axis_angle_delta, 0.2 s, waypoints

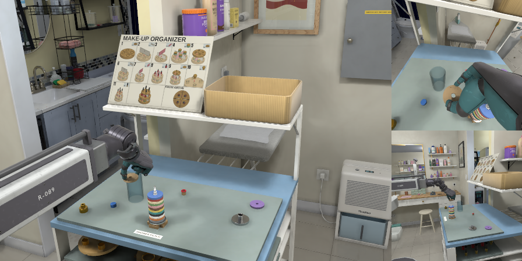R 686 45 172, 5 45 -89, 94 -31 -10, 18, tips 16 18 122, 16 69 123, 7 32 70, -8 29 64, -17 31 56. Base. Camera -277 -718 775, 83 44 -35, 46 -89 -4

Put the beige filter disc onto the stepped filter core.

position: -0.7 -5.0 1.3; rotation: 0.28 0.96 -0.05 1.0; gripper: 0.3; thumb: 0.3 2.5 -0.7; index: 0.2 -2.0 -0.5; middle: 0.0 0.0 0.0; ring: 0.0 0.0 -0.1; little: 0.0 0.0 0.1
base: 0.0 0.0 0.0
